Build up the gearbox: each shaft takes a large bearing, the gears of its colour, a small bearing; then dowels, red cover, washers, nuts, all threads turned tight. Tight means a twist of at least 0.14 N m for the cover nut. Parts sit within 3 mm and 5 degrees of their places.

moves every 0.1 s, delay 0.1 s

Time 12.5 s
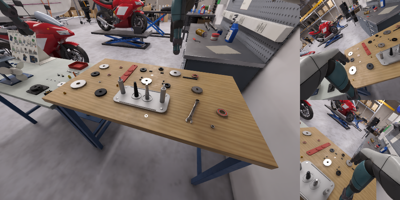C545 R524528351499600500512500599119t521486652i530630654m506630655e627505289 L399518328500600499487499401119t521514652i530370654m506370654e329527236

hold
B500501499
B502504498
B503509496
B505515495
B506520492
B508524490
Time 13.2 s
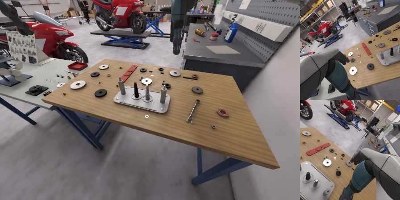C545 R524528351499600500512500599119t521486652i530630654m506630655e627505289 L399517328499600499487499401119t521514652i530370654m506370654e328527236

B510528488
B511531488
B512534486
B513536485
B514539484
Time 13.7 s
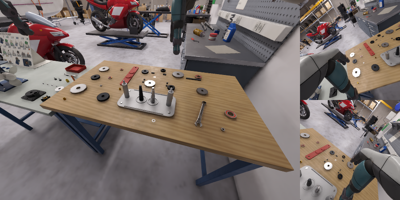C545 R524528351499600500512500599119t521486652i530630654m506630655e627505289 L399518328499600499487499401119t521514652i530370654m506370654e328527236

B514540484
B514541483
B514540483
B514540484
B514539484
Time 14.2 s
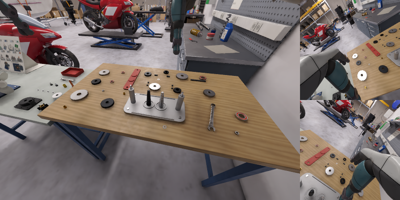C545 R524528351499600500512500599119t521486652i530630654m506630655e627505289 L399518328500600499487499401119t521514652i530370654m506370654e329527236

B513538485
B512535485
B511532487
B510529488
B509525490
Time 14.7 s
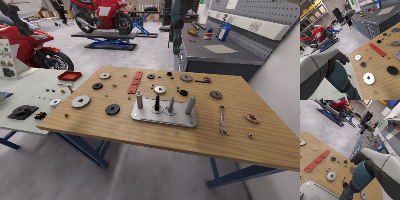C545 R524528351500600500512500599119t521486652i530630654m506630655e628505289 L399518328500600499487499401119t521514652i530370654m506370654e329527236

B507521491
B506516493
B504512495
B502507498
hold
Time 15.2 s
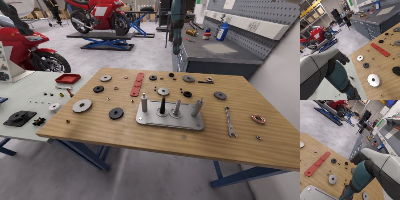C545 R524528351500600500512500599119t521486652i530630654m506630655e628505289 L399518328500600499487499401119t521514652i530370654m506370654e329527236

hold
hold
hold
hold
hold
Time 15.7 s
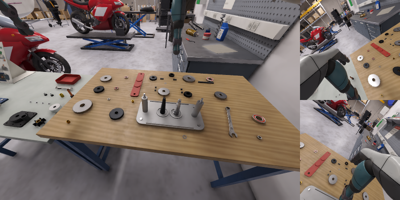C545 R524528351499600500512500599119t521486652i530630654m506630655e627505289 L399518328499600499487499401119t521514652i530370654m506370654e328527236

hold
hold
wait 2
R500501500 L500501500
Re501498499 Le500500500
Re501496499 Le500500500
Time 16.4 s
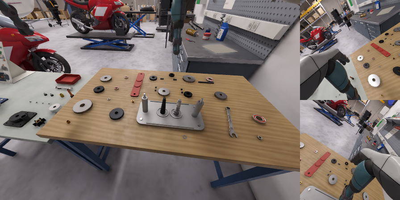C545 R524528351499600500512500599119t521486652i530630654m506630655e627505289 L399518328500600499487499401119t521514652i530370654m506370654e329527236

Re501494498 Le499499500
Re501495499 Le499500500
Re501494498 Le499501501
R500501501e502493498 L500501501e500500501
Re501492498 Le500500501
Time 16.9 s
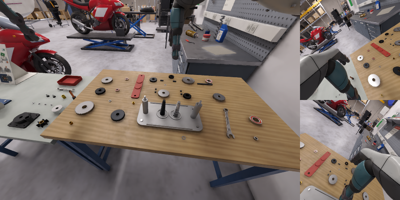C545 R524533352500600500512500599119t521486652i530630654m506630655e628507290 L399523329500600499487499401119t521514652i530370654m506370654e329532237

Re502491498 Le500500500
Re502491497 Le501502500
Re502490497 Le501501501
Re502491498 Le501502501
Re502488497 Le501501500
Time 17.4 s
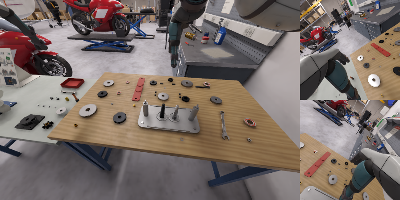C545 R525541354499600500512500599119t521486652i530630654m506630655e629511290 L400531332500600499487499401119t521514652i530370654m506370654e329541240

Re502489498 L500501500e502502500
Re502489497 Le503502501
R500501500e502488497 Le503502501
Re502489497 Le503503500
Re501489498 Le503503499
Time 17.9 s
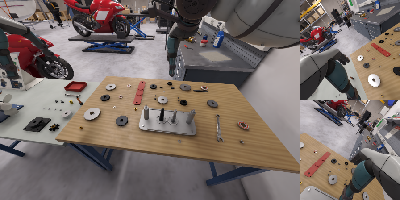C545 R525552357500600500512500599119t521486652i530630654m506630655e630516292 L400542334500600499487499401119t521514652i530370654m506370654e330553242

Re501488497 Le504501499
Re501487497 L500501500e504502499
Re501488497 Le504501498
Re501488497 Le504501497
Re500488497 Le505500497
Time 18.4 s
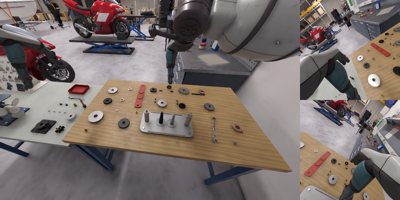C545 R525563359500600500512500599119t521486652i530630654m506630655e631521293 L400553337500600499487499401119t521514652i530370654m506370654e332565244

Re500487497 Le505500496
Re500487496 L500500500e505499496
Re500487496 Le505498495
R500500500e499487496 Le506498494
Re499484495 Le506497493
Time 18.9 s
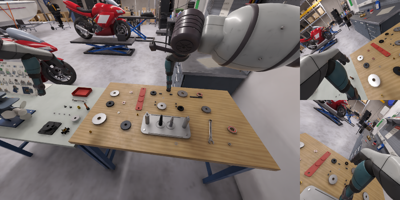C545 R526574363499600500512501599119t521486652i530630654m506630655e632525295 L401564340500600499487499401119t521514652i530370654m506370654e335576246

Re499484495 Le506496493
Re499486495 Le506496493
Re498486494 Le506495492
R500499500e497483493 L499499501e507494491
R500499500e497481492 Le507493490
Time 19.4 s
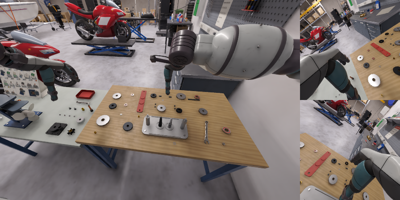C545 R526586368500600500512500599119t521486652i530630654m506630655e631530298 L401576346500600499487499401119t521514652i530370654m506370654e339586247

Re497483493 Le506494492
Re498489494 Le504496494
R500500499e498493496 L500500500e503497496
Re499493496 L500497500e502496497
Le502497498
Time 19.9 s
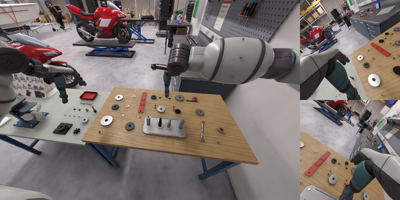C545 R527597375499600499512501599119t521486652i530630654m506630655e631533301 L402587353500600499487499401119t521514652i530370654m506370654e342594250

R500498500
hold
hold
hold
hold
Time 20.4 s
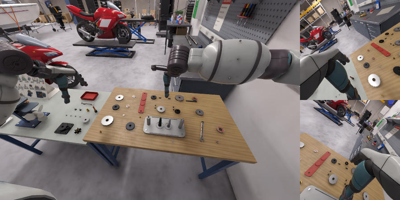C545 R527598376499600499512501599119t521486652i530630654m506630655e631534302 L402588353500600499487499401119t521514652i530370654m506370654e343595251

R500499500 L500499500
hold
hold
Ri501500500
Ri502500500m502500500
Ri503500500m503500500
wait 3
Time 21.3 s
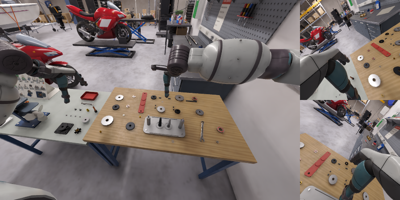C545 R527598376499600500512500599119t521486652i533629654m509630655e631534302 L402588354500600499487499401119t521514652i530371654m506370654e343595251

hold
hold
hold
Li501500500
Li502500500m502500500
Li503500500m503500500
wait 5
R508505505500504500500t500503501i501494501m500497500 L503510501500498500500t500497501i501506501m500503500
R518511510500509500500t500506501i501490501m500493500 L505521502500497500500t500494501i501508501m500507500
R528520516500514500500t500509501i500489500m500490500 L508536504500496500500t500491501m500510500
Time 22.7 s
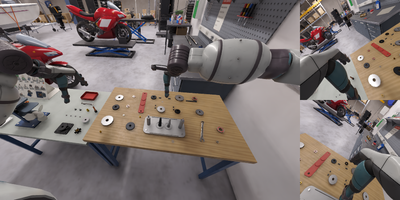C545 R528598377499600500514500599119t521487652i533627654m509630654e631534302 L403588354500600499488499401119t521513652i533373654m509371654e343596251

R534522519500517500500t500510501i500490500m500489500e503510497 L510543505500495500500i500505500m500505500
R538525521500519500500t500510500i500491500m500490500e502510498 L512550505500494500500t500495500i500504500m500505500
R538525522501519499500t500511500i500490500m500490500e502510499 L513551505501493500500t500497501i500502500m500502500
R538527521500519499500t500510500i500490500m500490500e500513501 L513554505501493500500t500488502i500505501m500507500
R538525521501519499500t500510500i500489500m500489500e499513501 L513553506501494500500t500499500i500501500m500502500
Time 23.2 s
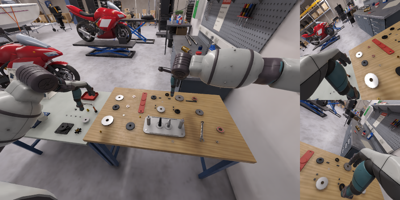C545 R545610386499600499541501591088t522503653i534609655m509613654e632540301 L407610356500600499497499400101t522503653i534382655m509381654e348606246

R538524522501519499500t500510500i500495500m500489500e498512501 L512552506501494500500t500496500i500502500m500502500
R538526521500519499500t500510500i500495500m501494500e496514503 L512553505500494500500t500506499i500498499m501498500
R537526522500519500500t500503500i500496500m501495500e495514504 L512553505500493500500t500503499
R538524522501519500500t500502500m500496500e494513505 L512552505501494500500m500499500
R537526522501519499500t500503500e493514506 L511549504501494501500
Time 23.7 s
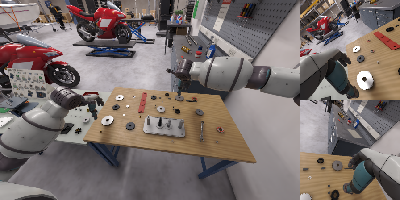C545 R564622397499600499569501573061t522517654i534598655m509600655e631546302 L414637359500600499508499400097t521501654i534383654m509383654e356619242

R537525521501519499500t500506499i500497499m500497499e491514507 L509544504501495501500
R537525521501519499500t500500499i500499500m500499500e489514508 L506533503500496500500
R538524522501519499500t500501500i500499500m500499500 L503523502
R537526522500519499500t500499500i500501500m500501500 L501512500
R537526521500519499500i500501500
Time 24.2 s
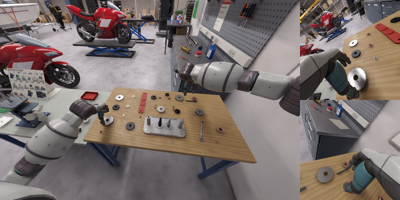C545 R584636409499600500590501543055t522520653i534595654m509596654e625555306 L418656360500600499516499401098t521501653i534383654m509382654e364629238

R537525521501519499500 L500501500501500500500
R537525521501519499500e478515513
R535526520501519499500e474515515
R531525518501517499500
R521523513501511499500
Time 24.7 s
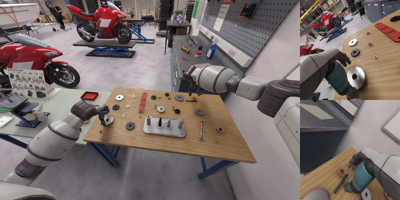C545 R601648418499600500599501515056t522520653i534596654m509597654e617562311 L418657360500600500516500401098t521501653i534383654m509382654e364629238

R512518508501506499500
R505510504
hold
hold
hold
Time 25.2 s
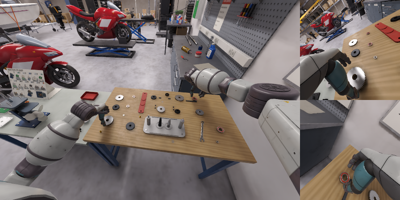C545 R608655422500600500600500503056t522520653i534596654m509597654e610567314 L418657360500600500516500401098t521501653i534383654m509382654e364629238

L500500500
R499502501
R499506501
R499510502
R499512502
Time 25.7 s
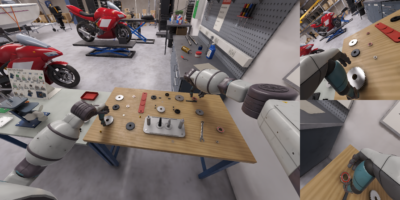C545 R607657422500600500600500503056t522520653i534596654m509597654e609568314 L418657360500600500516500401098t521501653i534383654m509382654e364629238

R499511503
R499511502
R500511500
R500512499
R500509500
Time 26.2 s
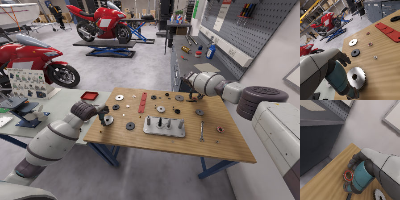C545 R607663423500600500600500503056t522520653i534596654m509597654e606571315 L418657360500600500516500401098t521501653i534383654m509382654e364629237

hold
R500500501500500500500
R500500500
hold
Rt500502500i500499500m500499500
Rt500505500i500495500m500496500
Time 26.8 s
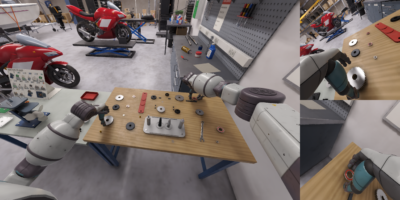C545 R607664423500600500600500503056t521520653i534596654m509597654e605573315 L418657360500600500516500401098t521501653i534383654m509382654e364629238

hold
Rt500504500i500495500m500496500
Rt500503500i500496500m500496500
Rt500503500i500496500m500496500
Rt500503500i500495500m500496500
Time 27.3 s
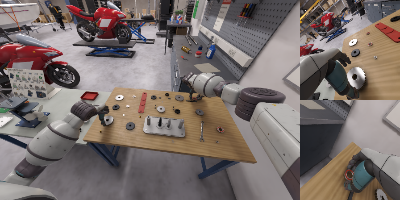C545 R607664423500600500600500503044t522525653i534589654m509590654e605573315 L418657360500600500516500401098t521501653i534383654m509382654e364629238

Rt500503500i500496500m500496500
Rt500499500i500501500m500501500
Rt500503500i500499500m500499500
Rt500507499i500498499m500498499
Ri500497499
Rt500507499i499496499m500496499
hold
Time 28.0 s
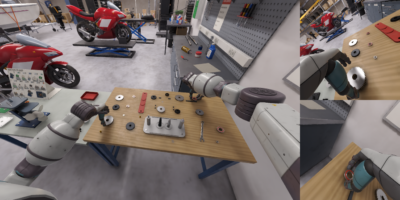C545 R607664423500600500600500503040t521527653i534587654m509588654e605573315 L418657360500600500516500401098t521501653i534383654m509382654e364629237

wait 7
Rt500503500i500498500m500499500
Rt499500500i500499500m500499500
Rt500499500i500501500m500501500
hold
Rt500499500i500502500m500501500
Rt500499500m500502500
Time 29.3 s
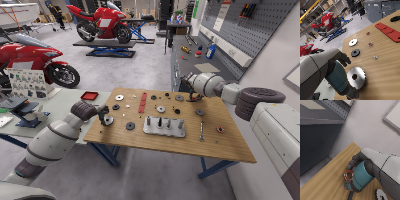C545 R607664423500600500600500503043t521525653i534588654m509589654e605573315 L418657360500600500516500401098t521501653i534383654m509382654e364629238

Rt500495500i500505500m500505500
Rt500493500i500507500m500506500
Rt500492500m500505500
hold
Rt500499500i500501500
Rt500502500
